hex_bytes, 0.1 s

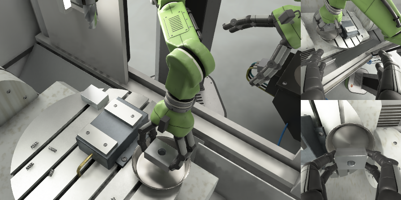R 34 654 364, -18 95 -24, 81 0 -59, 63, tips 18 -39 146, 18 40 146, -18 40 146, -18 -39 146. L 224 488 534, -72 69 1, -34 -36 87, 126, tips 18 74 147, 18 -74 147, -18 -74 147, -18 74 147. Camera 742, 1 78 63, 100 -1 0

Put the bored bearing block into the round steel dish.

82880087C80C8157FB9D8800800800800800800800800800800800800800800800800800800000800800800800800800800800800800800800
